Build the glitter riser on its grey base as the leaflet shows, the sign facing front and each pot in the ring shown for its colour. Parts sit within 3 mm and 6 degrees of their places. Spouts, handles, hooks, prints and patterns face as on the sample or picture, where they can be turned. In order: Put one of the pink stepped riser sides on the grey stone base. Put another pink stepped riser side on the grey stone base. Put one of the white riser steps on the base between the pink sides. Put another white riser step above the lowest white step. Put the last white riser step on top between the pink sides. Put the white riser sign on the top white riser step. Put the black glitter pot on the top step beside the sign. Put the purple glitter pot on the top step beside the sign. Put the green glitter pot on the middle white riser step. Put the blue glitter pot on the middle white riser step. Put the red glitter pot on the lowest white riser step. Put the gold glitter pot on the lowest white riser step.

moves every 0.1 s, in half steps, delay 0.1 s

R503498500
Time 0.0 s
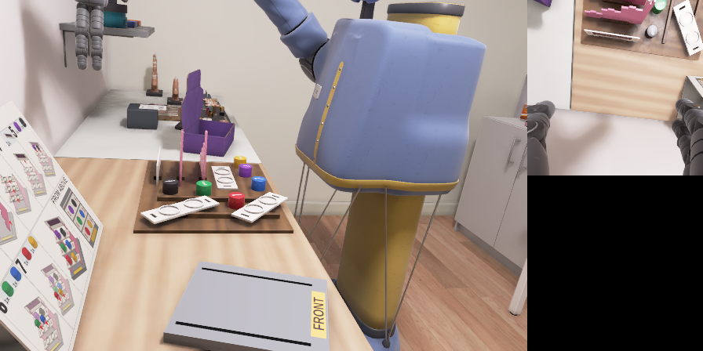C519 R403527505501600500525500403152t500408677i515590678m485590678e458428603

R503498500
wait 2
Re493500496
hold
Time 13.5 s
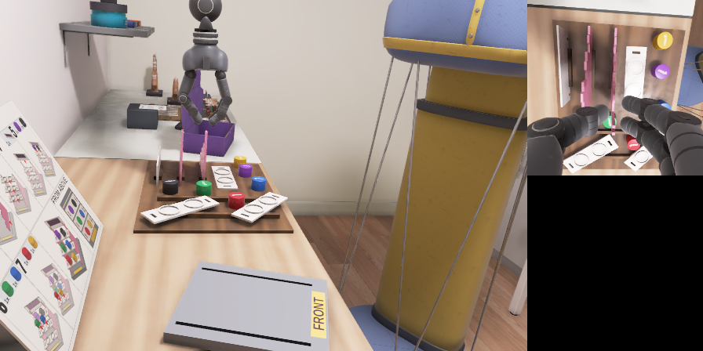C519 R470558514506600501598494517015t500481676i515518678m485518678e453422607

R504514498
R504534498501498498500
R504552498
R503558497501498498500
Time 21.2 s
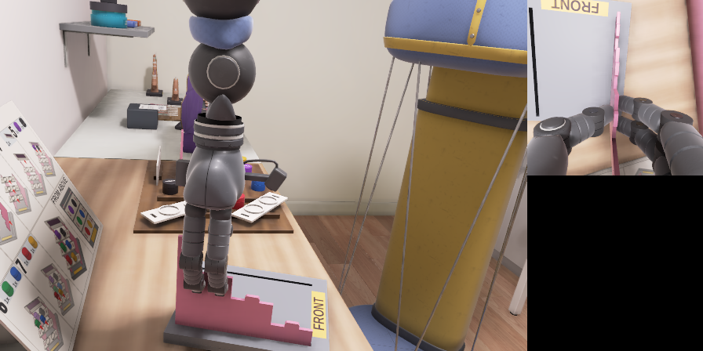C519 R491579368502600492489493401000t500488676i515510678m485510678e484457477

Rt500506497i500495498m500495498
Rt500499500i500501500m500501500
Rt500498500i500502500m500502500
Rt500497500i500503500m500503500
Rt500496500i500504500m500504500
Rt500494500i500506500m500507500
Rt500496500
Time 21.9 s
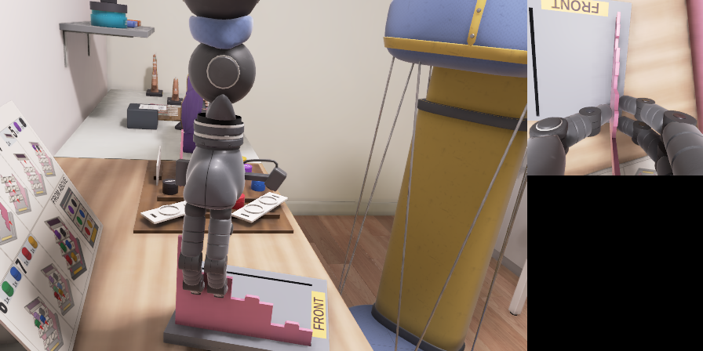C519 R491579368502600492489493401007t500484676i515514678m485513678e484457477

Rm500504500
hold
R503496500
R503480500
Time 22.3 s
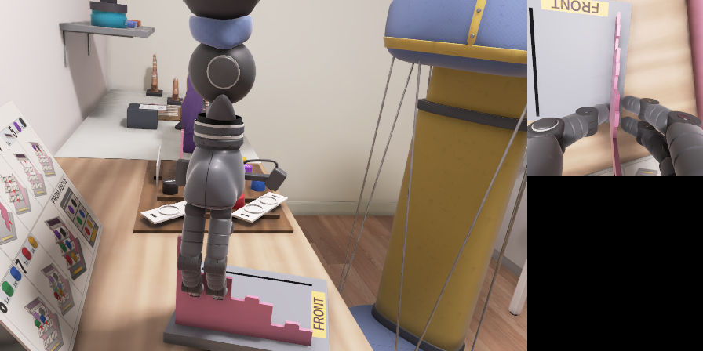C519 R491579368502600492489493401015t500481676i515518678m485518678e484457477

R503460500
R502432504e489462501
R499410513502496501500e481450510
R493402539502484501500e464444529
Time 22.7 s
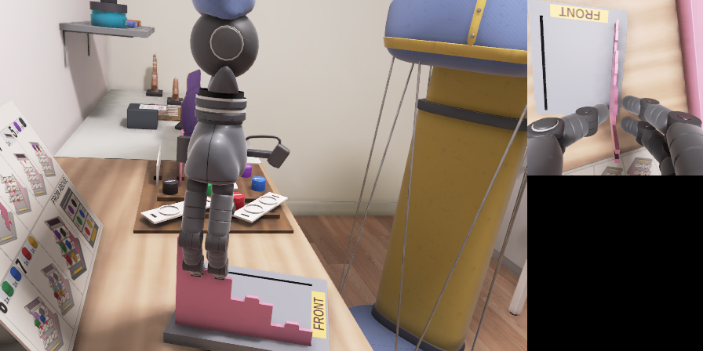C519 R490569368501600492489492401015t500481676i515518678m485518678e482453478

R487410569502474501500e446434559
R477436599502464501500e437424575
R472466619504456501500e439440588
R471488627504452501500e444462594
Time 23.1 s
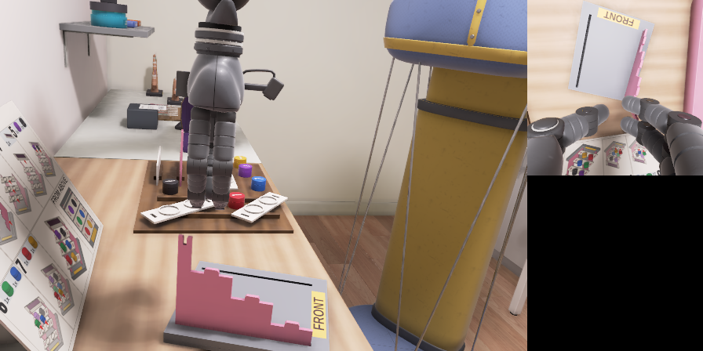C519 R486553385501600493510493401015t500481676i515518678m485518678e470438491

R470498628503452500500e446480601
R470500628504452498500e453482599
R472502629506450500500e457484603
R471496627503450500500e461480602
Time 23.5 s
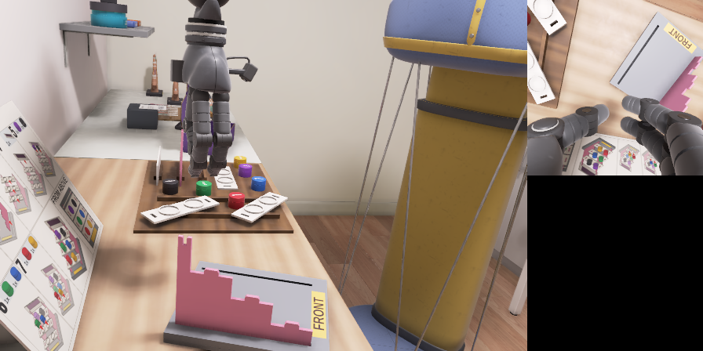C519 R480553412503600495544494410015t500481676i515518678m485518678e458431513

R472502629503452500500e466488609
R467496628503452500500e472480608
R472502629503452500500e476484609
R471498627503452500500e480482610
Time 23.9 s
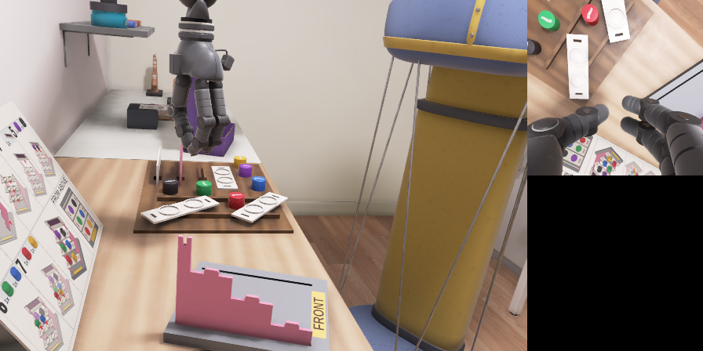C519 R473553439504600497573495431015t500481676i515518678m485518678e450426536

R471500627503452500500e486488613
R470500628503452500500e491492617
R471498627501452498500e497504622
R471498627503452497500
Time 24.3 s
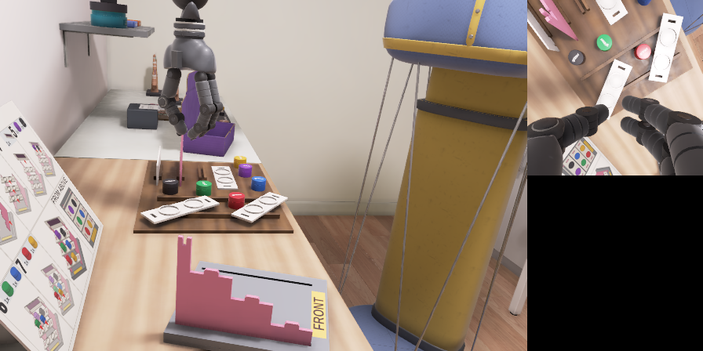C519 R467553466505600498592495461015t500481676i515518678m485518678e447423561

R472502629504452498500
R470498625501452498500
R473502622501454498500e517496611
R475508611501458498500e519500597
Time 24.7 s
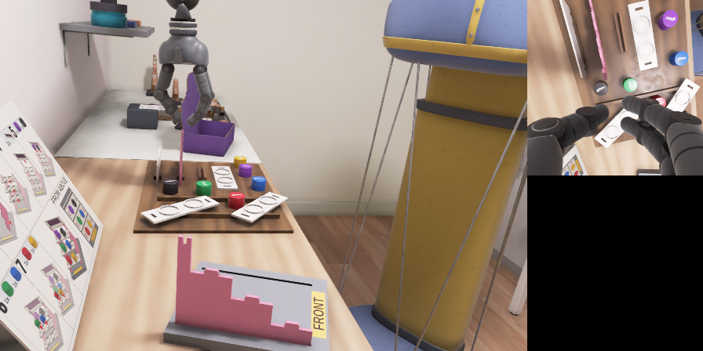C519 R460554493507600501600493495015t500481676i515518678m485518678e449423587

R480514589501466498500e517504571
R487518558500478500500
R495518530500488500500
R501512511
